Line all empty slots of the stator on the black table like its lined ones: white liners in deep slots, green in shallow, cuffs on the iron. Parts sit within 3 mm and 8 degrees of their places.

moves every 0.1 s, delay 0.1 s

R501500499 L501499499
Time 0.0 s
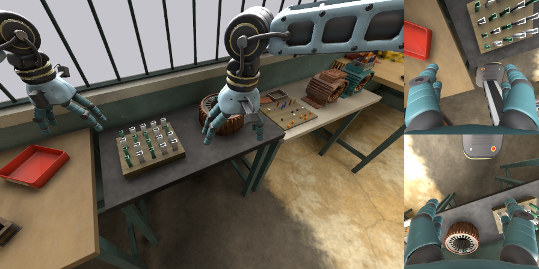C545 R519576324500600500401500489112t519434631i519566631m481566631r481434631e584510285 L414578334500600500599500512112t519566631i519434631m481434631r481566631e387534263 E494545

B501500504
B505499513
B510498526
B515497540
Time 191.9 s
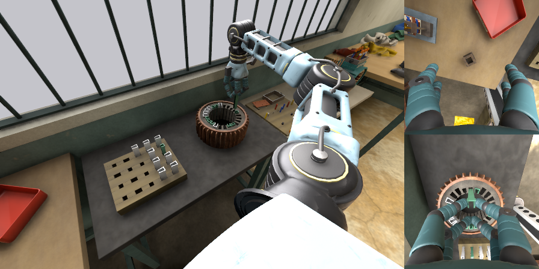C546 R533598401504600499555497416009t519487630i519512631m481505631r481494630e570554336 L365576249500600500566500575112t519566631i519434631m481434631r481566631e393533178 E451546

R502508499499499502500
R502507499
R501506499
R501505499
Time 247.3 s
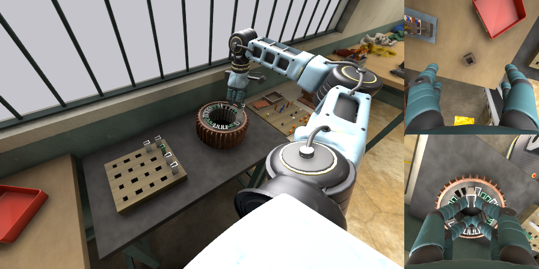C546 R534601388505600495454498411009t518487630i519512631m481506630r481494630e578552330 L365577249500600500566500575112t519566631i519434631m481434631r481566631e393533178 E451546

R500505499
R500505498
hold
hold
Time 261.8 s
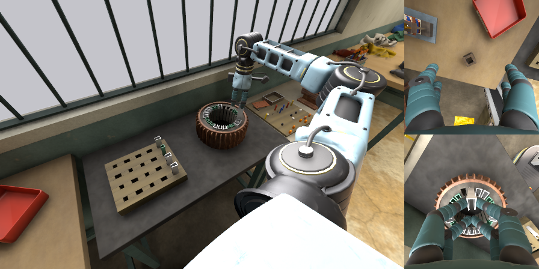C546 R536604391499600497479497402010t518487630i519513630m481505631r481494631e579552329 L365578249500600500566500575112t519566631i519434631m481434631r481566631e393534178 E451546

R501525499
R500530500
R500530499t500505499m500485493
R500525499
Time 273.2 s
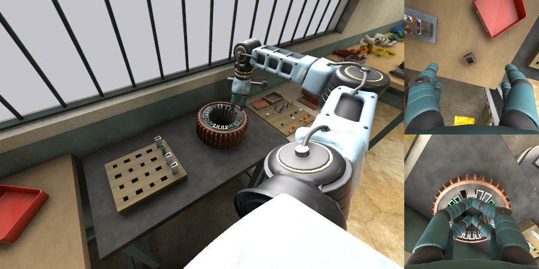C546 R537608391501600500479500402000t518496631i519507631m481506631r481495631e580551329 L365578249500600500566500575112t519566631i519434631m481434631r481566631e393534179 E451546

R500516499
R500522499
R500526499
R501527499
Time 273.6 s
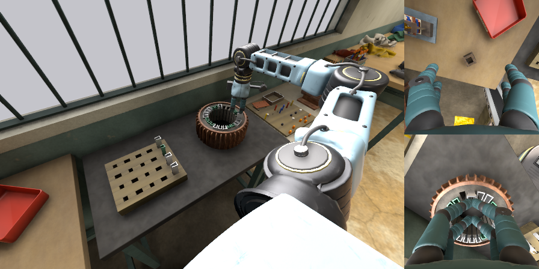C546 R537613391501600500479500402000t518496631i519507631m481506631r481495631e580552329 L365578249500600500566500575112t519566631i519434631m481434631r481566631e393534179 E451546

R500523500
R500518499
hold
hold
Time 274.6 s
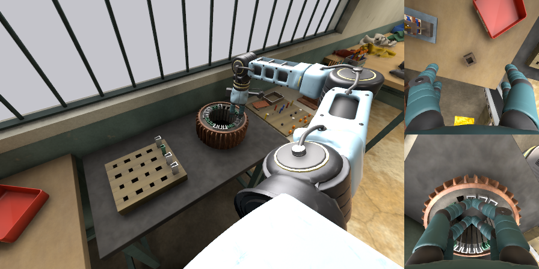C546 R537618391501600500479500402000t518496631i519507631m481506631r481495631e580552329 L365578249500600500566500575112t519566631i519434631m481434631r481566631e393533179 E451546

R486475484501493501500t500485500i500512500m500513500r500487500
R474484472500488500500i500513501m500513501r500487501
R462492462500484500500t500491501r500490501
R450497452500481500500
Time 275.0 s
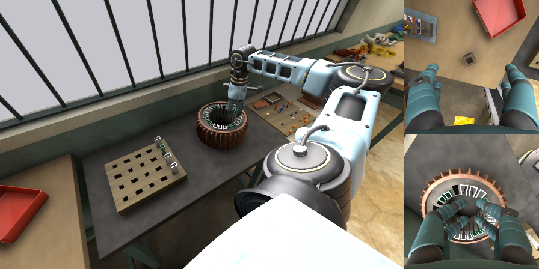C546 R531611386500600500489500401018t518482631i519517631m481517631r481484631e581551328 L365578249500600500566500575112t519566631i519434631m481434631r481566631e393533178 E451546

R441499444500480500500
R436500438499480500500
R433500435499480500500
R433500435499480501500
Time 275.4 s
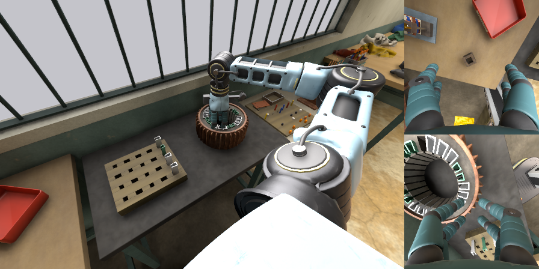C546 R511611368501600501511501401023t518480631i519520631m481519631r481481631e579552329 L365578249500600500566500575112t519566631i519434631m481434631r481566631e393533178 E451546

R433499435499480501500
R434499436499480501500e452523526
R436499437499480501500e443522525
R443500444499480501500e443520520
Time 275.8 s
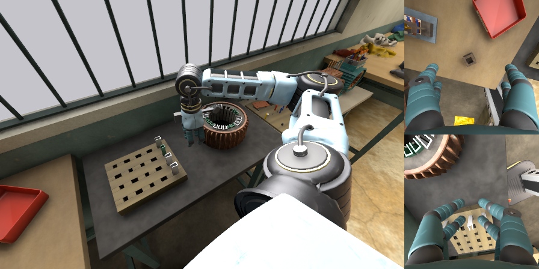C546 R489611347500600501534500406023t518480631i519520631m481519631r481481631e568559337 L365578249500600500566500575112t519566631i519434631m481434631r481566631e393534178 E451546

R452503452499482500500e447518515
R466510465500486500500e460514509
R478520476500491501500
R489529487500495501500
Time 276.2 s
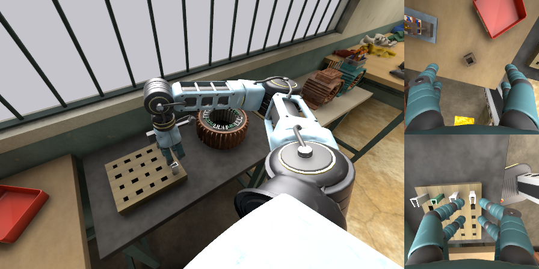C546 R474613332501600501551500414023t518480631i519520631m481519631r481481631e550565343 L365578249500600500566500575112t519566631i519434631m481434631r481566631e394533178 E451546

R496534494
R499531498
R500523499
R501513499
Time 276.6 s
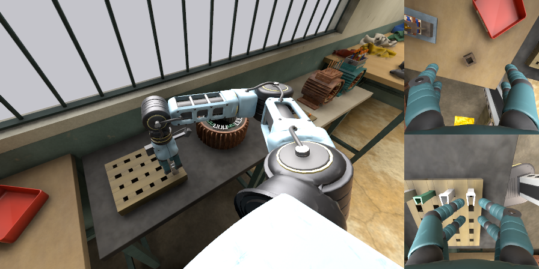C546 R472623329500600500554500416023t518480631i519520631m481519631r481481631e547569343 L365578249500600500566500575112t519566631i519434631m481434631r481566631e393533178 E451546

hold
hold
hold
hold
hold
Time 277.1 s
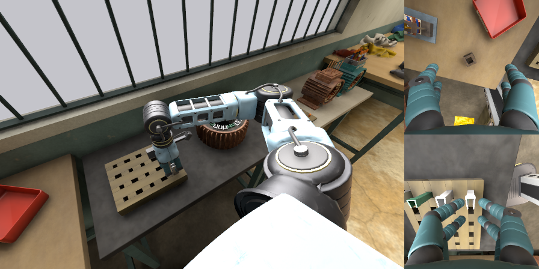C546 R472626329500600500554500416023t518480631i519520631m481519631r481481631e547570343 L365578249500600500566500575112t519566631i519434631m481434631r481566631e393533178 E451546

hold
Rt500505500i500495500m500494500r500506500
hold
Rt500505500i500495500m500494500r500506500
Rt500505500i500495500m500494500r500506500
Rt500505500i500495500m500494500r500506500
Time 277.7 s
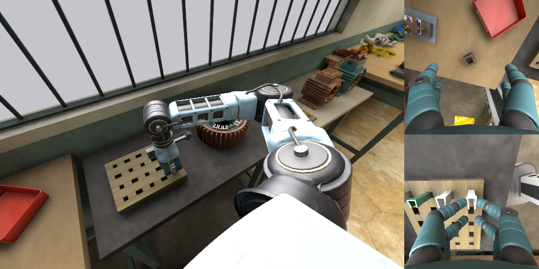C546 R472625329500600500554500416014t518485631i519515631m481514631r481486631e548570343 L365578249500600500566500575112t519566631i519434631m481434631r481566631e393533178 E451546

Rt500500499i500499500m500494500r500506500
Rt500499499m500494499r500506499
Rt500503499i500496498m500498499r500502499
Rt500508498i500491497m500494497r500506497
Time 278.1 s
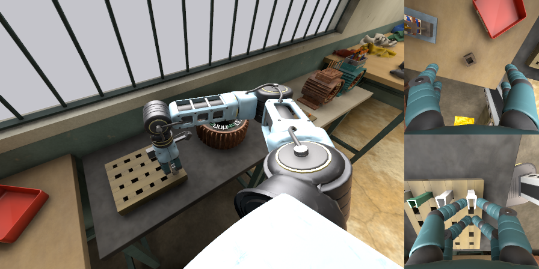C546 R472625329500600500554500416013t518485631i519515632m481507631r481493631e547570343 L365578249500600500566500575112t519566631i519434631m481434631r481566631e393533178 E451546

Rt500511497i500486495m500489495r500511495
Rt500511496i500483493m500487494r500513494
Rm500488494r500512494
R500494500
R500485500i500483493
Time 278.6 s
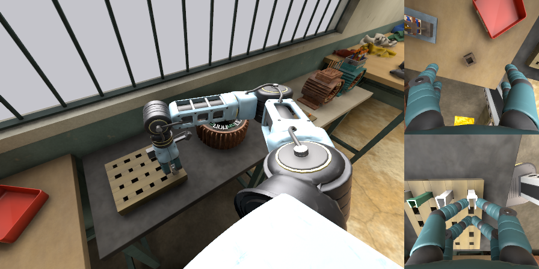C546 R472625329500600500554500416010t518488631i519514632m481506630r481494630e548570343 L365578249500600500566500575112t519566631i519434631m481434631r481566631e393533178 E451546

R500468500
R501450499
R502438500500501500500
R503435502500502500500
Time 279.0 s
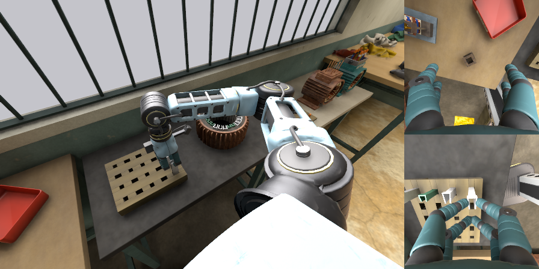C546 R472614330500600500554500416010t518488631i519514632m481506630r481494630e547566344 L365578249500600500566500575112t519566631i519434631m481434631r481566631e393533178 E451546

R508445507500504500500
R516462515500506500500
R527479526499509499500
R538491538499511499500
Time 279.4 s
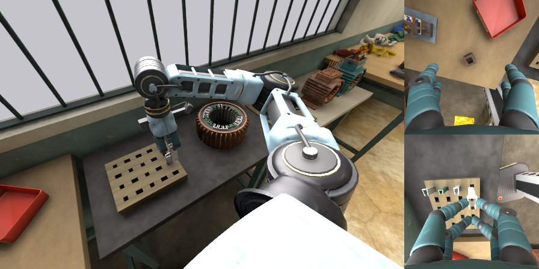C546 R474598332499600501550501414010t518488631i519514632m481506630r481494630e548562344 L365578249500600500566500575112t519566631i519434631m481434631r481566631e393533178 E451546

R548497548499512499500
R556499555500512500500
R561500559500512500500
R563500561500512500500
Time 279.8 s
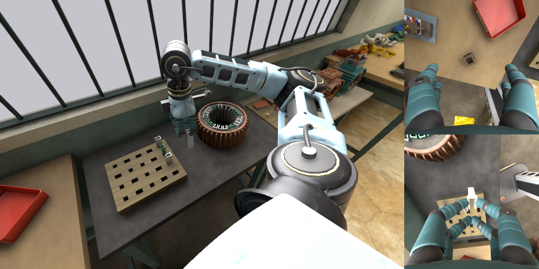C546 R488596346500600499539499408010t518488631i519514632m481506630r481494630e563558340 L365578249500600500566500575112t519566631i519434631m481434631r481566631e393533178 E451546

R563500562500512499500
R563499563500512499500
R563500562500512499500
R563500561500512499500
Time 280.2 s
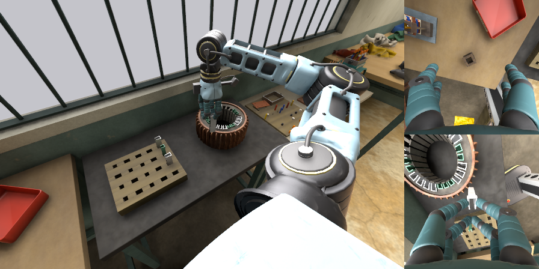C546 R508596367499600498525498403010t518488631i519514632m481506630r481494630e575553332 L365578249500600500566500575112t519566631i519434631m481434631r481566631e393533178 E451546

R559500557500512499500
R552500550501511499500
R541502540501509499500
R530505529501507499500
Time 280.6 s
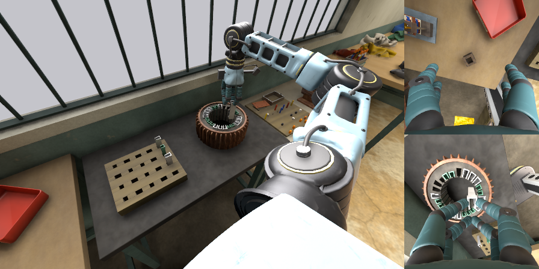C546 R528596387499600497512497401010t518488631i519514632m481506630r481494630e578552331 L365578249500600500566500575112t519566631i519434631m481434631r481566631e393533178 E451546

R519508518500505499500
R509509509
R503507503
hold
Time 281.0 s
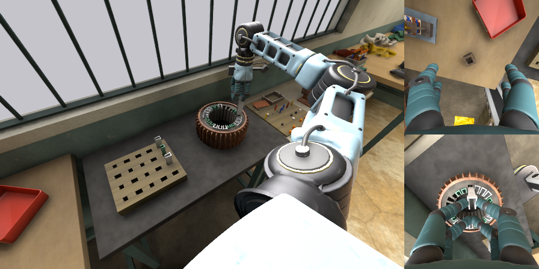C546 R536598395499600496505496400010t518488631i519514632m481506630r481494630e576553332 L365578249500600500566500575112t519566631i519434631m481434631r481566631e393533178 E451546

hold
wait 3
R500499498
R499499498
hold
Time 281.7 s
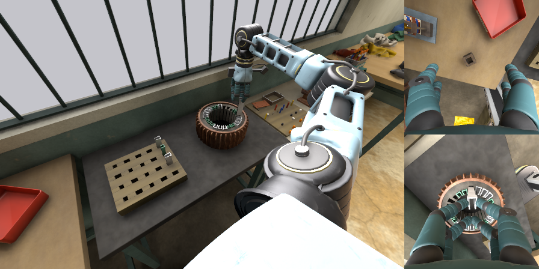C546 R537599395500600497505497400010t518488631i519514632m481506630r481494630e576553332 L365578249500600500566500575112t519566631i519434631m481434631r481566631e393533178 E451546

hold
R500499498
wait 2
R500502499
R500504499500500499500
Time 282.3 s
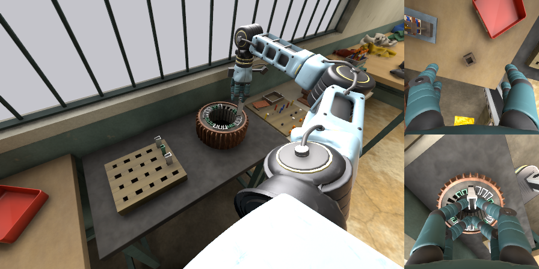C546 R536599395500600497505497400010t518488631i519514632m481506630r481494630e576553332 L365578249500600500566500575112t519566631i519434631m481434631r481566631e393533178 E451546

R500506499
R500506499
R500505498
R500505498
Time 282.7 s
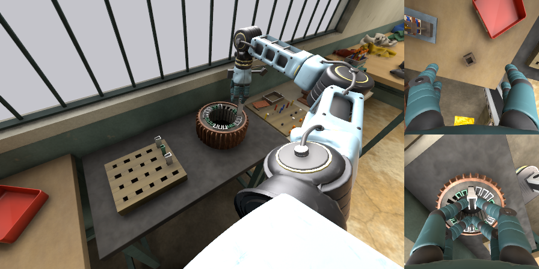C546 R536601395501600496505496400010t518488631i519514632m481506630r481494630e576553332 L365578249500600500566500575112t519566631i519434631m481434631r481566631e393533178 E451546

R501505498
R501505499
hold
R500502499
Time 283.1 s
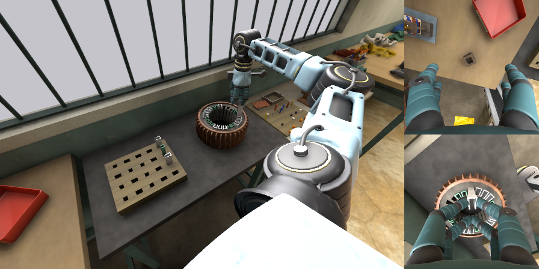C546 R536603395501600496505496400010t518488631i519514632m481506630r481494630e576553332 L365578249500600500566500575112t519566631i519434631m481434631r481566631e393533178 E451546

hold
hold
hold
R500502499
R500504499
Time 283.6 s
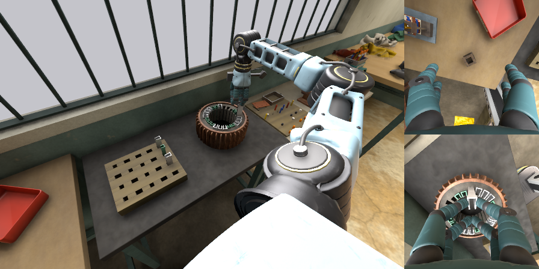C546 R536604395501600496505496400009t518488631i519514632m481506630r481494630e576553332 L365578249500600500566500575112t519566631i519434631m481434631r481566631e393533178 E451546

R500506499
R501507499
hold
hold
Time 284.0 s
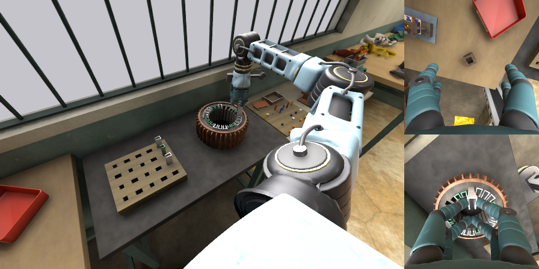C546 R536605395501600497505496400009t518488631i519514632m481506630r481494630e576553332 L365578249500600500566500575112t519566631i519434631m481434631r481566631e393533178 E451546

hold
hold
R500506499
R500513499
R500523499
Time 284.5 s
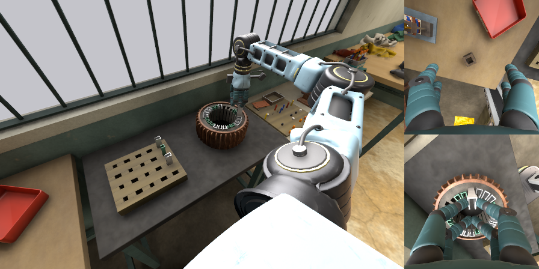C546 R536606395501600497505497400009t518488631i519514631m481506630r481494630e576553332 L365578249500600500566500575112t519566631i519434631m481434631r481566631e393533178 E451546

R500531499
R500531499
R500525499
R501516499
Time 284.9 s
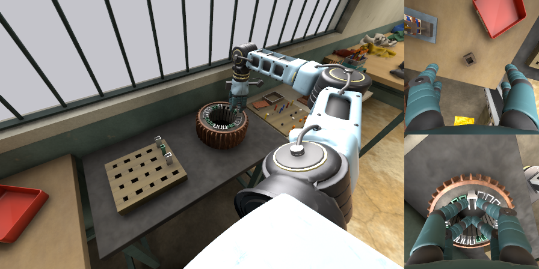C546 R536614395501600496505496400009t518488631i519514631m481506630r481494630e576554332 L365578249500600500566500575112t519566631i519434631m481434631r481566631e393534178 E451546

hold
hold
hold
hold
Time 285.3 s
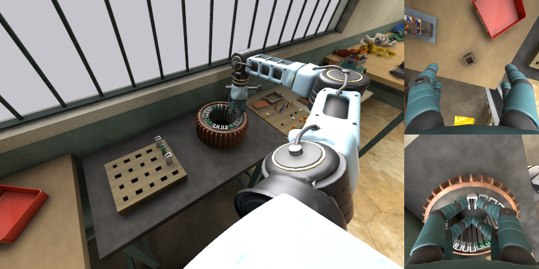C546 R536618395501600497505496400009t518488631i519514631m481506630r481494630e576555332 L365578249500600500566500575112t519566631i519434631m481434631r481566631e393533178 E451546

Rt500505498i500491496m500494497r500506497
Rt500501500i500501500m500499500r500499500
Rt500498500i500502500m500502500r500498500
Rt500496500i500504500m500504500r500496500
R500500498t500491500i500507500m500511500r500490500
Rm500511501r500490501
Rt500497500i500502500r500492501
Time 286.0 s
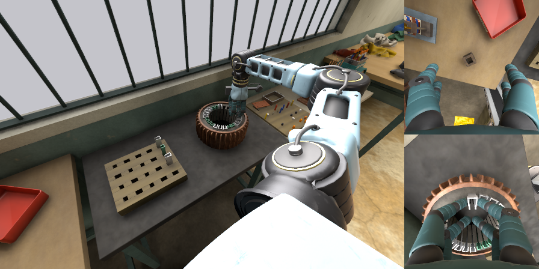C546 R536618395501600496505496400019t518483631i519519632m481510630r481489631e576554332 L365578249500600500566500575112t519566631i519434631m481434631r481566631e393533178 E451546

Ri500499499m500505500r500495500
R500494499
R500485499
R502481501503500500500i500499500m500501500
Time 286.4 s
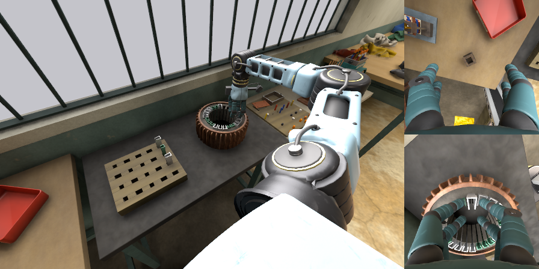C546 R536618395501600496505496400024t518480631i519520631m481519631r481481631e576554332 L365578249500600500566500575112t519566631i519434631m481434631r481566631e393533178 E451546

R505484506506500501500
R507491509509500501500
R507497510510499501500
R505504508508499501500
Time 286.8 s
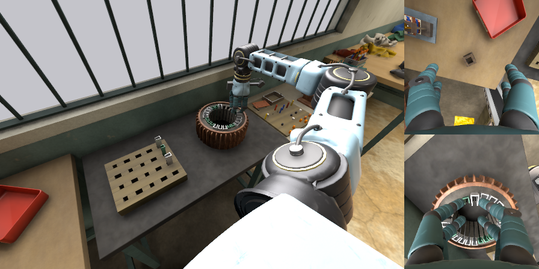C546 R538613397500600502505502400023t518480631i519520631m481519631r481480631e578553331 L365578249500600500566500575112t519566631i519434631m481434631r481566631e393533178 E451546

R503510505
R501514501
R500515499
R500513499
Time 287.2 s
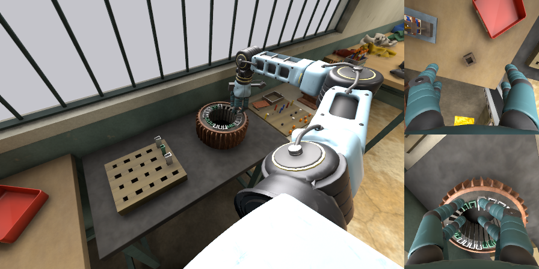C546 R539615400499600509506509401022t518480631i519519631m481519631r481480631e579552330 L365578249500600500566500575112t519566631i519434631m481434631r481566631e393533178 E451546

Ri500502501
hold
R501502499i500503501
hold
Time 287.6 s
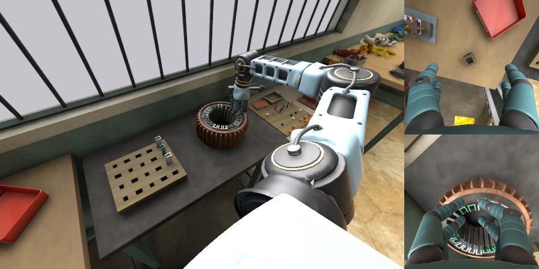C546 R539618400499600509506509401022t518480631i519518630m481519631r481480631e579552330 L365578249500600500566500575112t519566631i519434631m481434631r481566631e393533179 E451546

hold
R500491499i500504502
R499481498
R494476495500498500500i500502501
R488478488500496499500i500499500
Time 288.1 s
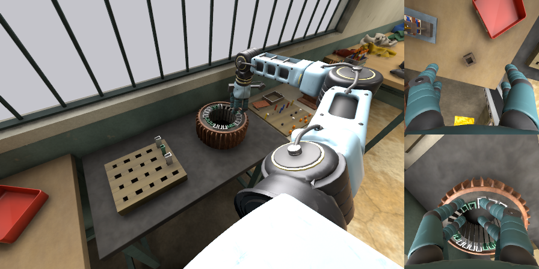C546 R538615399499600509506509401024t518480631i519521632m481519631r481480631e579552329 L365578249500600500566500575112t519566631i519434631m481434631r481566631e393533178 E451546

R477486479499494499500
R466493471499492499500i500499499
R453498462498490500500
R444499454498488500500
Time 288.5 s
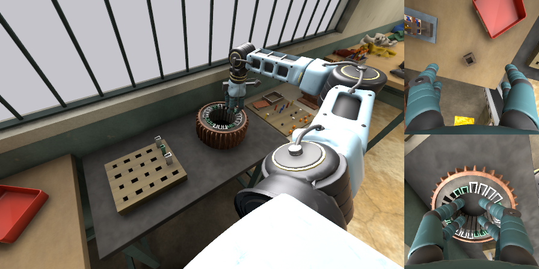C546 R530611393500600508513508401023t518480631i519520631m481519631r481480631e579551329 L365578249500600500566500575112t519566631i519434631m481434631r481566631e393533178 E451546

R437500448497488500500
R434499445497488499500
R432499444497488499500
R432500444497488500500
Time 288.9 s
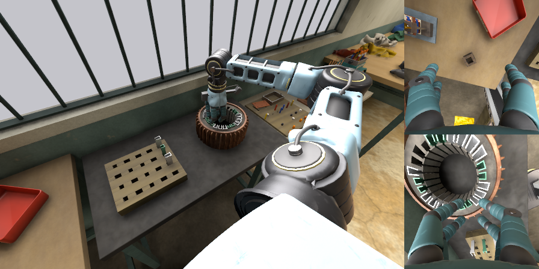C546 R510611376500600506527505404023t518480631i519520631m481519631r481480631e576554332 L365578249500600500566500575112t519566631i519434631m481434631r481566631e393533178 E451546

R432500444497488500500
R432500444498488500500e452524521
R434499446498488500500
R438499449498488500500
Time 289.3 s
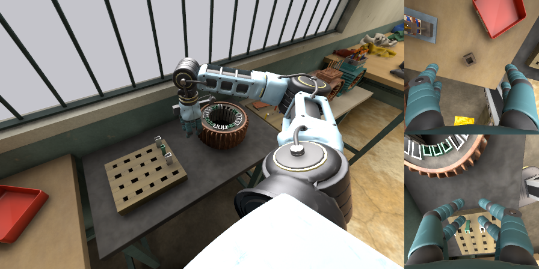C546 R487611358500600503540503408023t518480631i519520631m481519631r481480631e563562339 L365578249500600500566500575112t519566631i519434631m481434631r481566631e393533178 E451546

R447499455497489500500
R457502463498490501500
R470510473498493501500
R480519482499495501500
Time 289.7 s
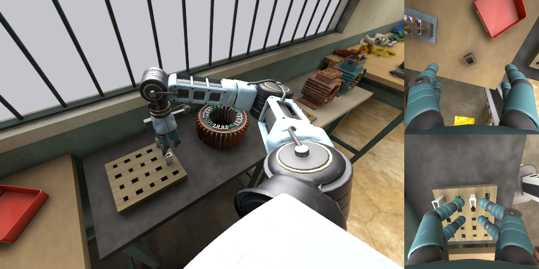C546 R469611343501600501551500414023t518480631i519520631m481519631r481480631e546568343 L365578249500600500566500575112t519566631i519434631m481434631r481566631e394533178 E451546

R490529490
R496534496
R500531499
R501523499
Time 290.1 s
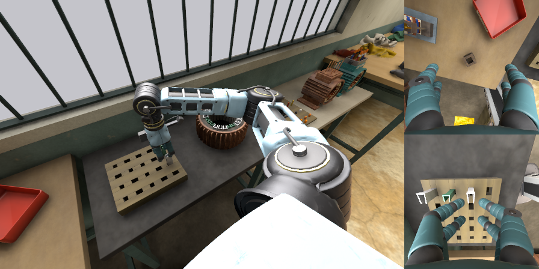C546 R465621340500600500553500415023t518480631i519520631m481519631r481480631e541572343 L365578249500600500566500575112t519566631i519434631m481434631r481566631e393533178 E451546

R501513499
hold
hold
hold
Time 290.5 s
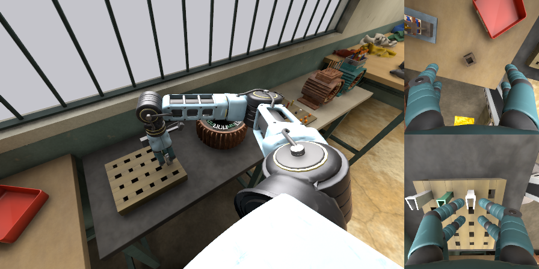C546 R465626340500600500554500416023t518480631i519520631m481519631r481480631e542574342 L365578249500600500566500575112t519566631i519434631m481434631r481566631e393533178 E451546

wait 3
R501500500
hold
hold
R501499500t500505500i500495500m500495500r500504500
hold
Rt500505500r500504500
Rt500505500i500495500m500495500r500504500
